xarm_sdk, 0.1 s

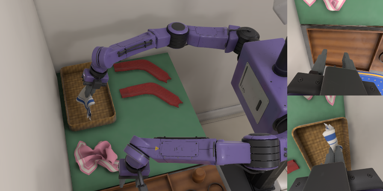R 749 -195 929, 39 3 -92, 92 8 39, 5. L 644 226 932, 17 2 -98, -98 10 -17, 44. Base. Camera 688 678 1976, -12 -61 -78, -98 19 1
right.set_servo_cartesian([749.3, -194.5, 928.9, 157.0, -0.1, 94.9])
right.set_gripper_position(48)
left.set_servo_cartesian([644.4, 226.1, 931.7, -170.1, 2.1, -95.4])
left.set_gripper_position(401)
base.move(0.0, 0.0, 0.0)

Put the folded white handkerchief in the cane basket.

right.set_servo_cartesian([771.9, -210.2, 897.1, 151.5, 0.4, 94.8])
right.set_gripper_position(0)
left.set_servo_cartesian([644.2, 226.1, 931.8, -170.1, 2.1, -95.4])
